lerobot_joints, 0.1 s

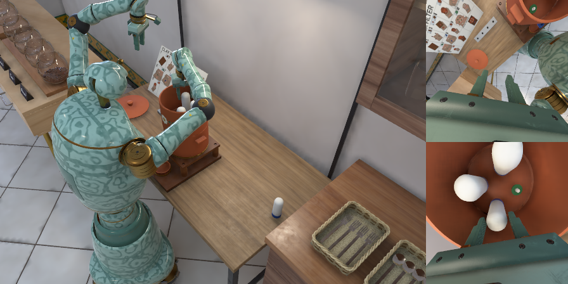R joints 109 1 -79 75 -130 129 146, 489 48 366, 0 0 -100, -90 45 0, 50. L joints 161 40 -117 90 -109 150 -76, 410 268 569, -7 10 -99, -85 -52 0, 39. Torso joints 278. Base. Camera -256 -1067 1429, 44 54 -72, 77 -64 -1
{"right_j1.pos": 108.9, "right_j2.pos": 0.6, "right_j3.pos": -79.4, "right_j4.pos": 74.6, "right_j5.pos": -130.2, "right_j6.pos": 128.6, "right_j7.pos": 145.8, "right_grip.pos": 45, "left_j1.pos": 161.3, "left_j2.pos": 40.0, "left_j3.pos": -117.2, "left_j4.pos": 89.6, "left_j5.pos": -108.9, "left_j6.pos": 149.7, "left_j7.pos": -75.6, "left_grip.pos": 36, "t1.pos": 277.5, "forward.pos": 0.0, "left.pos": 0.0, "turn_left.pos": 0.0}

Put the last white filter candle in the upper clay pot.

{"right_j1.pos": 114.2, "right_j2.pos": -0.5, "right_j3.pos": -78.5, "right_j4.pos": 70.3, "right_j5.pos": -129.3, "right_j6.pos": 133.3, "right_j7.pos": 140.7, "right_grip.pos": 45, "left_j1.pos": 161.5, "left_j2.pos": 39.9, "left_j3.pos": -117.3, "left_j4.pos": 89.5, "left_j5.pos": -108.9, "left_j6.pos": 149.9, "left_j7.pos": -75.8, "left_grip.pos": 36, "t1.pos": 276.8, "forward.pos": 0.1, "left.pos": 0.1, "turn_left.pos": 0.0}
